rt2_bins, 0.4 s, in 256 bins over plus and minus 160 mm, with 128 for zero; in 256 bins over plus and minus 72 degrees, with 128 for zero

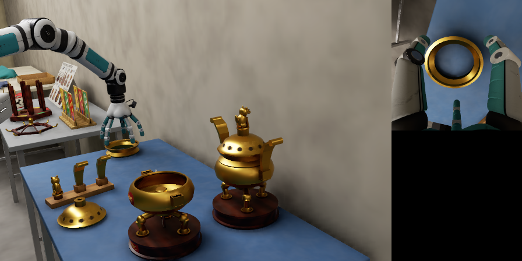R 457 580 76, 0 -1 -100, -1 -100 1, 158, tips 0 -88 147, 84 -27 146, 52 71 147, -52 72 147, -83 -27 146. Base. Camera 674 -1169 587, 5 96 -28, 100 -7 -6

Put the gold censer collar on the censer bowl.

0 126 134 125 128 128 128 0 128 128 128 128 128 128 128 128 128 128 128 128 128 128 128 128 128 128
